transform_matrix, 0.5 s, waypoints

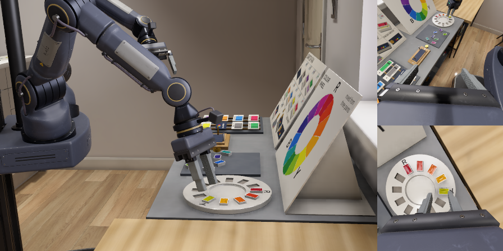R 454 -574 52, 23 -23 -95, -70 -71 0, 39. L 429 49 233, 13 -72 -68, -99 -13 -5, 110. Camera 234 -1562 453, 18 95 -25, 98 -19 -4
right matrix: 0.674 -0.701 0.233 0.454 -0.663 -0.713 -0.230 -0.574 0.327 0.000 -0.945 0.052; gripper: 0.039
left matrix: 0.058 -0.990 0.129 0.429 -0.676 -0.134 -0.724 0.049 0.734 -0.045 -0.677 0.233; gripper: 0.110

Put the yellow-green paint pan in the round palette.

right matrix: 0.928 -0.194 0.318 0.457 -0.184 -0.981 -0.061 -0.447 0.324 -0.002 -0.946 0.072
left matrix: 0.057 -0.990 0.130 0.429 -0.676 -0.134 -0.725 0.049 0.735 -0.047 -0.676 0.233
